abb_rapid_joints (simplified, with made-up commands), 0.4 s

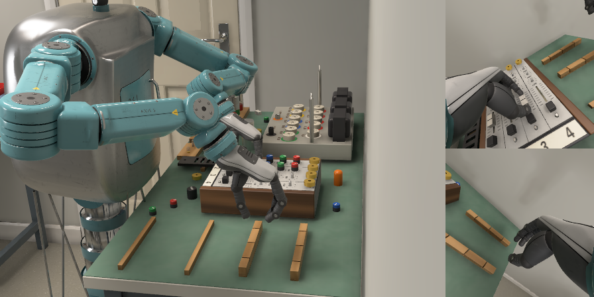R joints 87 75 -90 120 53 -59 56, 486 -331 133, -1 0 -100, 100 0 -1, 30, tips 15 24 124, 24 69 126, 6 69 125. L joints 66 21 -86 124 22 -92 101, 399 -22 86, 0 -26 -97, -100 -1 0, 16, tips 15 -25 124, 15 -68 126, 7 -43 72. Torso joints 307. Base. Camera 675 -1302 643, -23 90 -36, 97 23 -6
T_ROB_R: MoveAbsJ [86.9,74.8,-89.7,120.4,52.7,-59.5,56.3], v10, fine, tool0;
T_ROB_R: g_MoveTo 29.8;
T_ROB_R: Set_thumb [14.8,24.2,124.3];
T_ROB_R: Set_index [23.6,69.3,125.8];
T_ROB_R: Set_middle [6.4,68.8,124.9];
T_ROB_L: MoveAbsJ [66.1,20.6,-86.0,124.1,22.4,-92.1,101.2], v10, fine, tool0;
T_ROB_L: g_MoveTo 15.8;
T_ROB_L: Set_thumb [14.9,-24.9,124.5];
T_ROB_L: Set_index [15.2,-68.5,125.8];
T_ROB_L: Set_middle [6.6,-42.9,72.0];
Set_torso [306.5];
Set_base [0.0,0.0,0.0];

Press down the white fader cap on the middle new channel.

T_ROB_R: Set_thumb [15.0,24.3,124.3];
T_ROB_R: Set_index [23.5,70.0,125.7];
T_ROB_R: Set_middle [6.6,68.7,124.7];
T_ROB_L: MoveAbsJ [66.8,20.3,-84.8,124.9,23.7,-93.4,101.0], v20, fine, tool0;
T_ROB_L: g_MoveTo 15.7;
T_ROB_L: Set_thumb [15.0,-25.0,124.5];
T_ROB_L: Set_index [15.1,-68.4,125.8];
T_ROB_L: Set_middle [6.6,-43.1,73.3];
Set_base [0.0,-0.1,0.0];
